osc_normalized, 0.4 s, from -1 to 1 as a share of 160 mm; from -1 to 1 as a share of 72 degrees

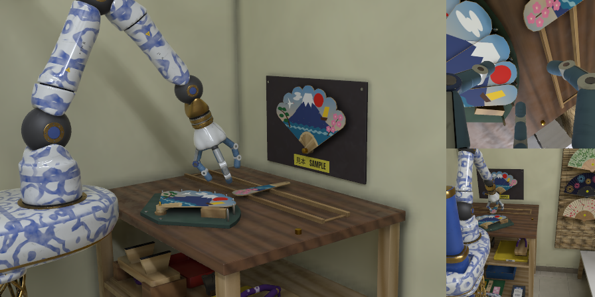R 512 -71 101, 36 -7 -93, 54 -80 27, 81, tips 0 -48 147, 42 24 147, -42 24 147. Base. Camera -391 -1358 473, 56 80 -19, 82 -58 -3

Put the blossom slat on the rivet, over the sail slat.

[0.193, 0.138, 0.001, -0.191, -0.008, 0.484, -0.14, 0.000, 0.000, 0.000, 0.000, 0.000, 0.000, 0.000, 0.000, 0.000, 0.000, 0.000, 0.000]
